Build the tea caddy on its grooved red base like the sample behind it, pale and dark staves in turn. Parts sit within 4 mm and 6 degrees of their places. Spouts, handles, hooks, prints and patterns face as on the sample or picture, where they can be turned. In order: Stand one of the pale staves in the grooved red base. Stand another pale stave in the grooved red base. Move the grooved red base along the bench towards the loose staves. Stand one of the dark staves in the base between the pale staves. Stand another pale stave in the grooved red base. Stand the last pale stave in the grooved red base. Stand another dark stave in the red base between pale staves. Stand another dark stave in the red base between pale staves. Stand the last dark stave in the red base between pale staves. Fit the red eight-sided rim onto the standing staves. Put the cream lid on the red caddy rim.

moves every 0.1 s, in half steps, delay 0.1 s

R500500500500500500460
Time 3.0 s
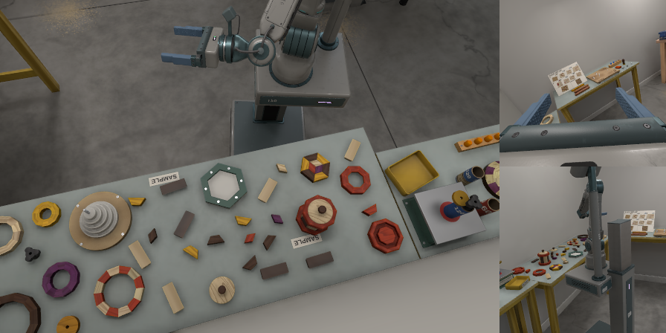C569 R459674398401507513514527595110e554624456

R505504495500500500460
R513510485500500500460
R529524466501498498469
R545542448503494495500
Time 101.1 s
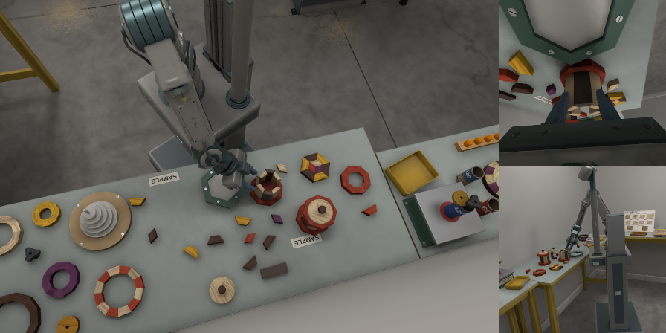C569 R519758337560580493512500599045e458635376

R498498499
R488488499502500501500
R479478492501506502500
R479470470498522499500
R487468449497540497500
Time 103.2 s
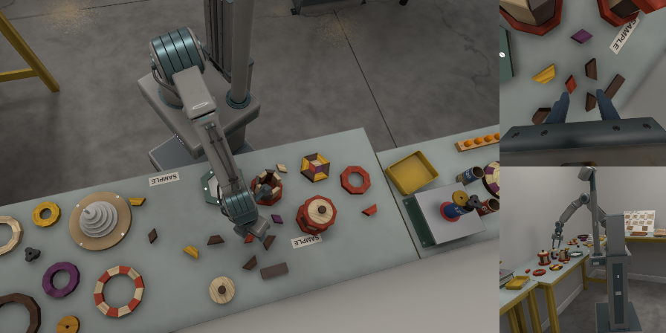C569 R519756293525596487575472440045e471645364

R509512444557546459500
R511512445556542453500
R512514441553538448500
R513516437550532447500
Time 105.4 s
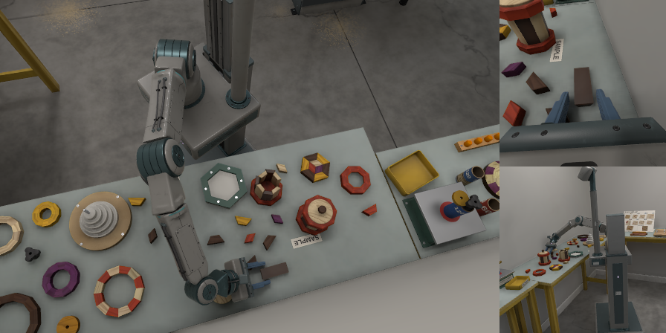C569 R529774267579557521525500403045e457698329

hold
hold
hold
R500498500
R500486500
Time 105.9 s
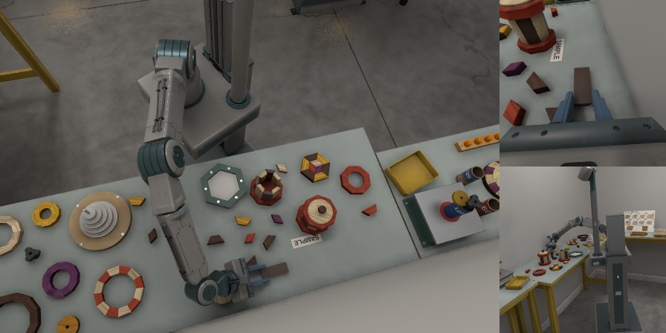C569 R529774267579557521526500403030e457699329

R501466502498502499500
R504434507492504500500
R508408515484508498500
R514396525472518497500
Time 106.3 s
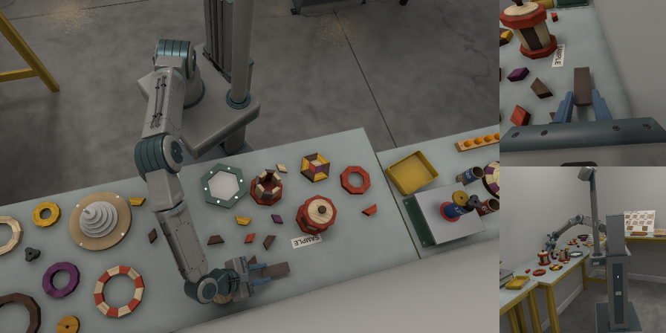C569 R529767268580557519525498403030e456692330

R517396536461528498500
R520396547455536504500
R526398559455542513500
R528408572458546524500
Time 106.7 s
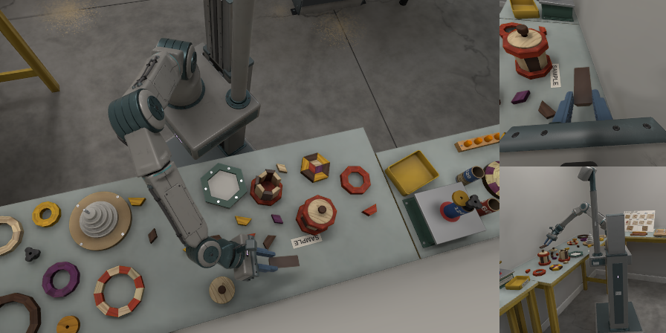C569 R533745274581558489506473404030e447664344

R529420583466548534500
R526440573477540533500
R520464549487526524500e577436589
R510482525494516515500e572462565
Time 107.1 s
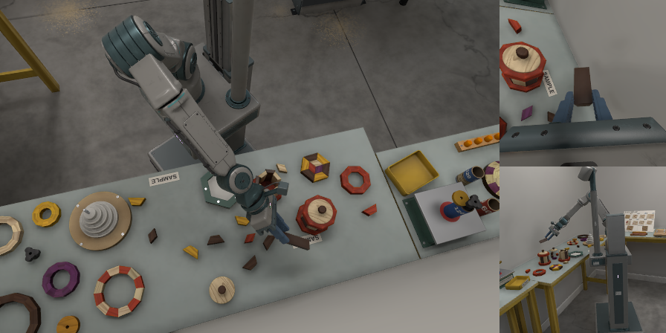C569 R538728290558565451486448415030e453640369

R506488516497512510500e565472557
R509484521497510510500e556478553
R515480535497518518500e531484539
R521478553500526531500e521490530
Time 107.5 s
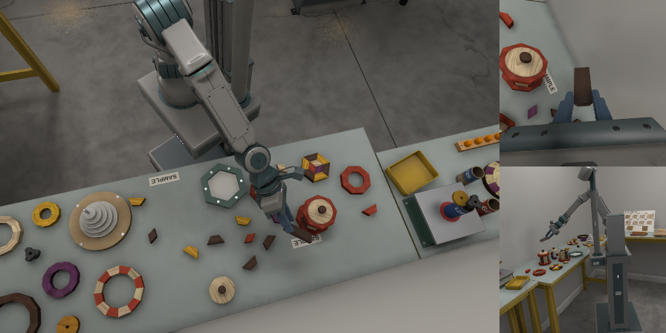C569 R541725295547568444483444419030e466633381

R530482574504534545500e539498523
R538492589513538553500e565512503
R539510591523538562500e587534470
R537530587534536565500
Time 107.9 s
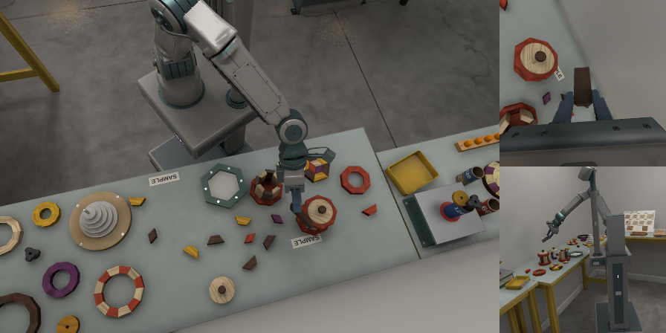C569 R546721308512578439482441421030e474632386

R531548577546530566500
R524562563555526565500
R514576549561520558500
R504588540565514551500
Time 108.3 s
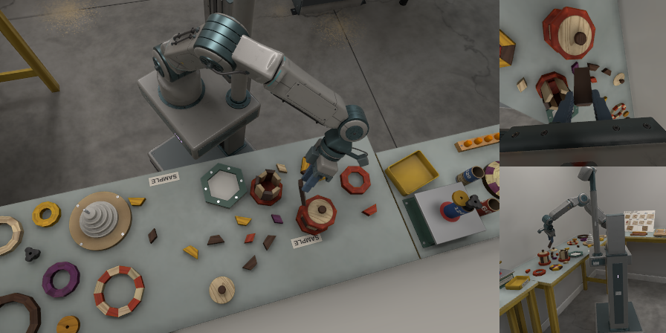C569 R552729325462587468488461409030e497649372

R487588532556508538500
R471580523541504526500
R463558515524502513500
R466534510511502505500
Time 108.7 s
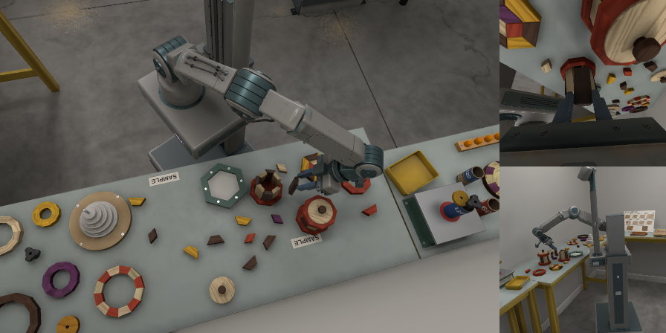C569 R551747332437577504488495401030e510671360

R480514505
R491506502
hold
hold
